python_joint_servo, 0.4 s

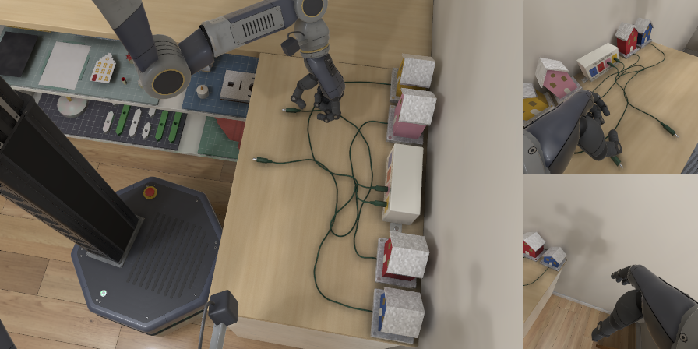R joints 43 50 -41 100 32 -98 14, 541 -270 332, 0 0 -100, 100 0 0, 96, tips 15 -12 123, 21 106 124, 4 106 125, -13 107 122, -28 104 102. L joints 7 16 37 78 27 -92 -44, 425 295 65, -24 -39 -89, -96 22 16, 17, tips 17 -25 106, 17 -70 108, 6 -43 74, -10 -40 66, -21 -39 59. Torso joints 728. Base. Camera 521 -224 971, -15 36 -92, 94 33 -3
right.servo_j([0.745, 0.874, -0.717, 1.752, 0.558, -1.704, 0.252])
right.gripper.move(0.096)
right.move_thumb(0.015, -0.012, 0.123)
right.move_index(0.021, 0.106, 0.124)
right.move_middle(0.004, 0.106, 0.125)
right.move_ring(-0.013, 0.107, 0.122)
right.move_little(-0.028, 0.104, 0.102)
left.servo_j([0.123, 0.284, 0.649, 1.363, 0.463, -1.609, -0.775])
left.gripper.move(0.017)
left.move_thumb(0.017, -0.025, 0.106)
left.move_index(0.017, -0.070, 0.108)
left.move_middle(0.006, -0.043, 0.074)
left.move_ring(-0.010, -0.040, 0.066)
left.move_little(-0.021, -0.039, 0.059)
torso.move(0.728)
base.move(0.000, 0.000, 0.000)

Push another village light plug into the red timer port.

left.servo_j([0.373, 0.460, 0.505, 1.009, 0.342, -1.860, -1.469])
left.move_thumb(0.017, -0.024, 0.107)
left.move_index(0.016, -0.069, 0.108)
left.move_middle(0.006, -0.044, 0.074)
